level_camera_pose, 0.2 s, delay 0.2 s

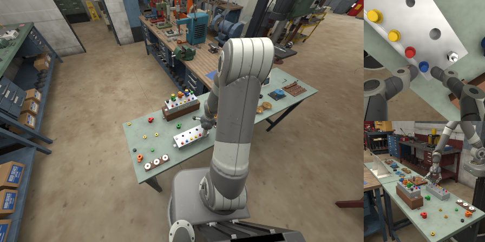R 172 775 479, 1 100 5, 27 -5 96, 20, tips 0 -23 176, 30 124 158, 0 21 178, -30 119 162. Base. Camera 866, 0 81 59, 100 0 0
R543694370501600505527495596020t500500500i500500500m500500500r500500500 B500500500

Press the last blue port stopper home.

R542693366501600505527495596020t500501500i500502498r500505495
